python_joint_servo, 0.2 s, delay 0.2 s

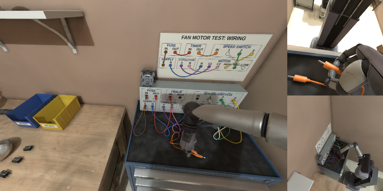R joints 125 43 44 105 -50 -84 -99, 389 -184 1030, 6 -38 -92, -82 51 -26, 1, tips 15 28 90, 16 47 91, 6 38 53, -9 36 47. Torso joints 844. Base. Head 6 38. Camera 137 6 1530, 78 8 -61, 10 -100 0
arm.servo_j([2.188, 0.751, 0.768, 1.830, -0.868, -1.474, -1.720])
arm.gripper.move(0.001)
arm.move_thumb(0.015, 0.028, 0.090)
arm.move_index(0.016, 0.047, 0.091)
arm.move_middle(0.006, 0.038, 0.053)
arm.move_ring(-0.009, 0.036, 0.047)
torso.move(0.844)
base.move(0.000, 0.000, 0.000)
head.move(0.099, 0.661)

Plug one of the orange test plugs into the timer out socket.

arm.servo_j([2.265, 0.851, 0.742, 1.858, -0.806, -1.348, -1.484])
arm.gripper.move(0.000)
arm.move_thumb(0.017, 0.041, 0.083)
arm.move_index(0.018, 0.035, 0.083)
head.move(0.098, 0.661)
